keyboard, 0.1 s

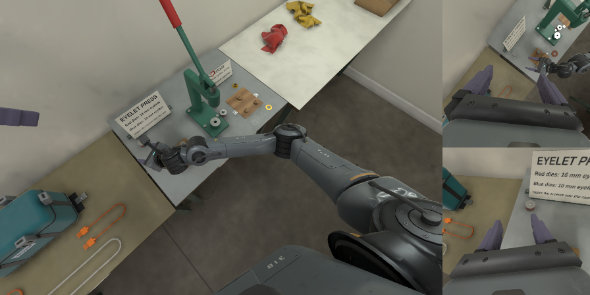R -294 632 219, -73 61 32, 40 0 92, 60. L -416 279 183, 13 91 40, 95 -1 -30, 94. Base. Camera 749, 0 93 36, 100 0 0

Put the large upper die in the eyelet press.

R> a12 f8 w17 x6
